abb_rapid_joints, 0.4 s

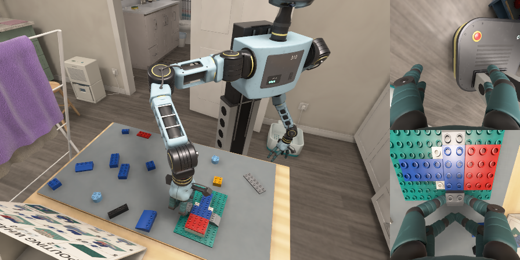R joints 94 96 -110 93 -92 74 -137, 357 -558 870, 0 0 -100, 69 -72 0, 25, tips 18 -20 130, 19 21 131, -19 6 126, -19 -5 126. L joints -35 -7 24 70 -154 42 -134, 59 268 469, 0 -17 -98, 0 -98 17, 112, tips 19 66 131, 19 -66 131, -19 -66 131, -19 66 131. Torso joints 699. Base. Camera 722 -704 1499, -70 35 -62, 43 90 3
T_ROB_R: MoveAbsJ [93.7,96.2,-109.9,92.8,-91.5,73.8,-136.7], vmax, fine, tool0;
T_ROB_R: g_MoveTo 25.0;
T_ROB_R: Set_thumb [18.4,-20.4,130.0];
T_ROB_R: Set_index [18.6,20.8,130.7];
T_ROB_R: Set_middle [-18.6,5.5,126.3];
T_ROB_R: Set_ring [-18.6,-5.1,126.1];
T_ROB_L: MoveAbsJ [-34.8,-7.0,23.7,69.5,-153.9,42.2,-134.2], vmax, fine, tool0;
T_ROB_L: g_MoveTo 111.7;
T_ROB_L: Set_thumb [18.6,66.1,131.1];
T_ROB_L: Set_index [18.6,-66.1,131.1];
T_ROB_L: Set_middle [-18.6,-66.1,131.1];
T_ROB_L: Set_ring [-18.6,66.1,131.1];
Set_torso [699.2];
Set_base [0.0,0.0,0.0];

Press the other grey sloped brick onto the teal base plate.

T_ROB_R: MoveAbsJ [93.2,96.0,-110.4,92.6,-91.5,72.7,-136.5], vmax, fine, tool0;
T_ROB_R: g_MoveTo 10.3;
T_ROB_R: Set_thumb [18.4,0.4,122.0];
T_ROB_R: Set_index [18.6,-11.5,114.7];
T_ROB_R: Set_middle [-18.6,-10.2,116.9];
T_ROB_R: Set_ring [-18.6,11.4,116.0];
T_ROB_L: Set_index [18.6,-66.1,131.0];
T_ROB_L: Set_middle [-18.6,-66.1,131.0];
T_ROB_L: Set_ring [-18.6,66.1,131.0];
Set_base [-0.1,-0.1,0.0];
